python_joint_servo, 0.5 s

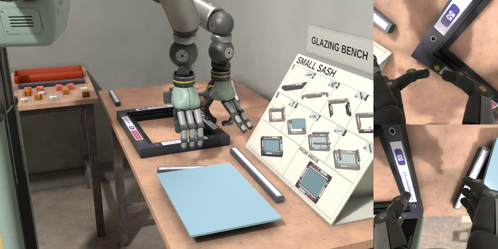R joints 97 28 -124 109 -59 -4 -115, 457 -143 78, 0 0 -100, 25 -97 0, 99, tips 0 -59 145, 23 58 147, 0 58 147, -23 58 147. L joints 82 1 -107 59 -71 2 108, 578 -4 53, -1 -1 -100, -75 66 1, 20, tips 0 20 129, 23 -102 129, 0 -18 131, -23 -98 133. Torso joints 802. Base. Camera 365 -1301 548, 8 93 -35, 100 -9 -1
right.servo_j([1.696, 0.482, -2.173, 1.909, -1.021, -0.070, -2.015])
right.gripper.move(0.099)
right.move_thumb(0.000, -0.059, 0.145)
right.move_index(0.023, 0.058, 0.147)
right.move_middle(0.000, 0.058, 0.147)
right.move_ring(-0.023, 0.058, 0.147)
left.servo_j([1.424, 0.012, -1.870, 1.031, -1.237, 0.036, 1.892])
left.gripper.move(0.020)
left.move_thumb(0.000, 0.020, 0.129)
left.move_index(0.023, -0.102, 0.129)
left.move_middle(0.000, -0.018, 0.131)
left.move_ring(-0.023, -0.098, 0.133)
torso.move(0.802)
base.move(0.000, 0.000, 0.000)

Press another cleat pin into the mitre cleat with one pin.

right.servo_j([1.697, 0.497, -2.175, 1.951, -1.024, -0.092, -1.995])
right.gripper.move(0.100)
right.move_ring(-0.023, 0.058, 0.146)
left.servo_j([1.446, 0.076, -1.837, 1.122, -1.268, 0.016, 1.940])
left.move_index(0.023, -0.103, 0.129)
left.move_ring(-0.023, -0.102, 0.129)
